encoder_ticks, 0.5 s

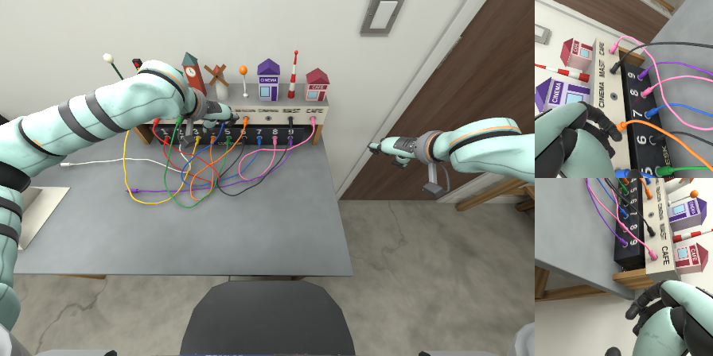R joints 68 101 -66 131 70 -45 26, 479 -316 128, 31 -30 -90, 69 72 0, 23, tips 13 15 90, 13 64 91, 5 37 62. L joints 75 60 -52 113 83 -76 26, 559 130 161, 32 20 -93, -54 84 0, 23, tips 13 -15 91, 13 -64 91, 6 -36 62. Torso joints 195. Base. Head 0 46. Camera 168 -1 502, 55 0 -83, 0 -100 0
2817,3198,1293,3539,2842,1535,2342,23,13,15,90,13,64,91,5,37,62,2898,2735,1456,3329,2989,1178,2349,23,13,-15,91,13,-64,91,6,-36,62,195,0,0,2048,2050,2568

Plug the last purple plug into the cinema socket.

2818,3197,1293,3538,2842,1533,2343,23,13,15,90,13,64,91,5,37,61,2769,2982,1492,3489,2914,1171,2584,23,13,-15,91,13,-64,91,6,-37,62,195,0,0,2048,2052,2567
